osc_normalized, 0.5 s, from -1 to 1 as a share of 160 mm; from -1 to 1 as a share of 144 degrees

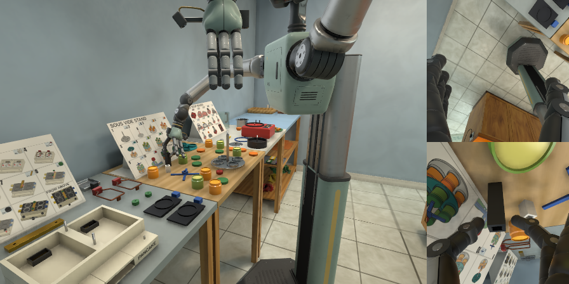R 611 -270 75, 33 36 -87, -74 67 0, 35, tips 0 -28 145, 23 97 134, 0 26 147, -23 97 134. L 367 423 461, 0 0 -100, 0 -100 0, 126, tips 0 76 145, 23 -74 147, 0 -74 147, -23 -74 147. Base. Camera 407 926 466, -3 -96 -27, -100 4 -2

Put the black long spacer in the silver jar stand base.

[0.000, -0.001, -0.020, 0.000, 0.000, 0.000, 0.44, 0.000, 0.000, 0.000, 0.000, 0.000, 0.000, 0.000, 0.000, 0.000, 0.000, 0.000, 0.000, 0.002, 0.001, -0.001, 0.000, 0.000, 0.000, -1.00, 0.000, 0.000, 0.000, 0.000, 0.000, 0.000, 0.000, 0.000, 0.000, 0.000, 0.000, 0.000, 0.000, 0.000, 0.000]
